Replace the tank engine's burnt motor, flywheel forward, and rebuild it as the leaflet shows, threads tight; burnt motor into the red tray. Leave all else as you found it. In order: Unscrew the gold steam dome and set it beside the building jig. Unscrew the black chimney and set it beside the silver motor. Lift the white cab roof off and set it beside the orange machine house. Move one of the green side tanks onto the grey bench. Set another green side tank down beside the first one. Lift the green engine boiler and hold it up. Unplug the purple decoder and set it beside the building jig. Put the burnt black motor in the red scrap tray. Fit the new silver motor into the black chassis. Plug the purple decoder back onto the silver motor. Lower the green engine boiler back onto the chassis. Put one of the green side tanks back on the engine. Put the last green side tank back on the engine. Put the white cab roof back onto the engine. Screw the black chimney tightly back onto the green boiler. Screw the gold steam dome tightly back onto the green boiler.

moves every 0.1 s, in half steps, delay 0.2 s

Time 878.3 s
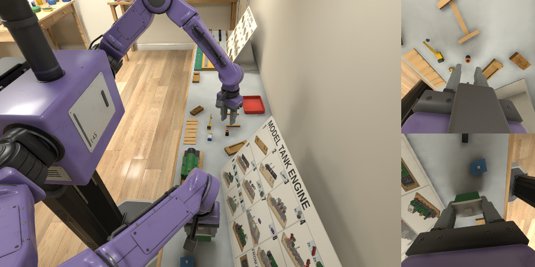C543 R495664318499600500400499506058e443582259 L525656432500600500575500433033e467541449

hold
hold
hold
R500502500500500500518 L500500500500500500540
L500500500500500500540
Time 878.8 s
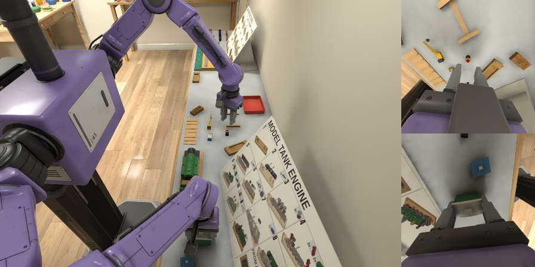C543 R495668318499600500400499506058e444584259 L524656432500600500575500433033e467541449

L500500500500500500540
L500500500500500500521
hold
hold
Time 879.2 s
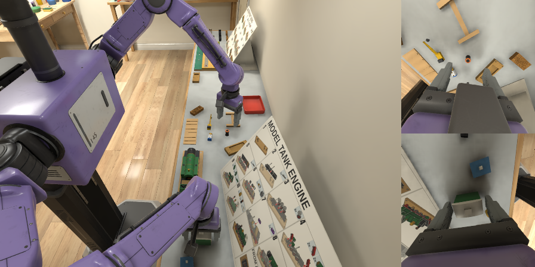C543 R495668318499600500400499506076e444584259 L525656432500600500575500433077e467541449

R500486500 L493498489500506500500
R500462500 L483492470500514500500
R500440500 L467484440500528500500
R497432501e484480491 L450478409500540500500
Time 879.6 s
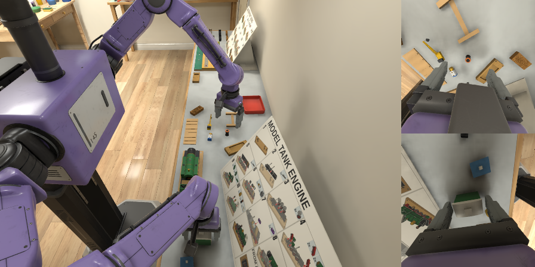C543 R495667318499600500400499506076e444583259 L524656431500600500574500432094e467541449

R498442499 L438472386500552500500
R498466499500500500500 L432470374500558500500e473472459
L428470367500560500500e474476457
L428470367500562500500e476482457
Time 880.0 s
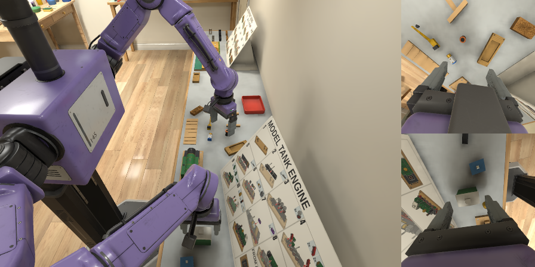C543 R495657318500600500400500506076e441580258 L516652416500600500555500417094e464537443

L427470366500562500500e480486454
L427472366499562502500
L432490376499556502500
L442518396499546502500
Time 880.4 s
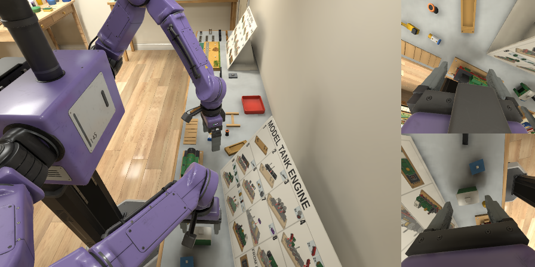C543 R495656318500600500400500505076e441580258 L504647394501600501522500402094e460533436

L459548426499532502500
R502500501 L479572460499518502500
L493576484
L499564497498502499500
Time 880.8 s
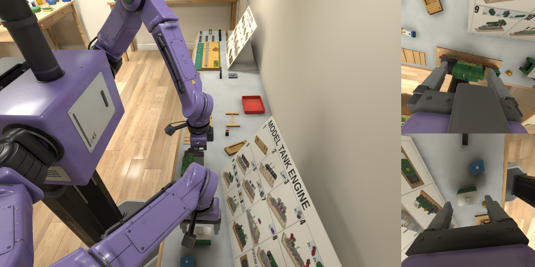C543 R495656318500600500400500505076e441580258 L494650377500600501496501400094e459535426

L500542500
L500522500
hold
hold
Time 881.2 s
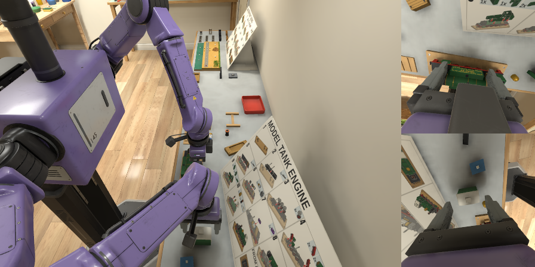C543 R495656318500600500400500505076e441580258 L494661376500600500494500400094e463541420

hold
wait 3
L500500500500500500460
L500500500500500500460
L500500500500500500460
